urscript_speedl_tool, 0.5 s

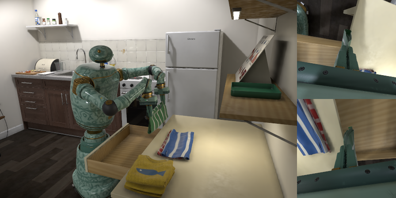R 3 488 1345, 13 99 -5, -93 13 34, 4. L 107 486 1606, 14 99 -4, 93 -14 -35, 3. Base. Camera 1392, -1 27 96, 100 2 0

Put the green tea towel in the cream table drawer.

speedl(in_tool([0.000, 0.000, 0.000, 0.00, 0.00, 0.00]), a=5) # right
rq_move(251) # right
speedl(in_tool([-0.001, 0.000, 0.000, 0.00, 0.00, 0.00]), a=5) # left
rq_move(254) # left
set_base([0.022, -0.283, 0.013])
